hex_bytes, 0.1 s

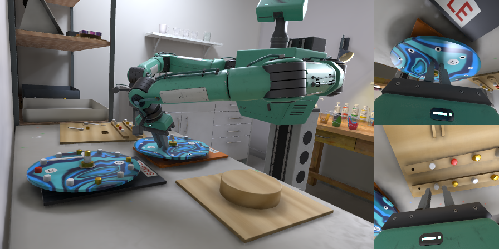R -207 235 1123, 0 100 0, -43 0 90, 30. L -62 240 837, 27 85 46, -87 0 50, 13. Base. Camera 292, 2 19 98, 100 -8 0

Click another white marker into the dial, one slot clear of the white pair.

80280384A800800800BA8800800800800800800E26800800800
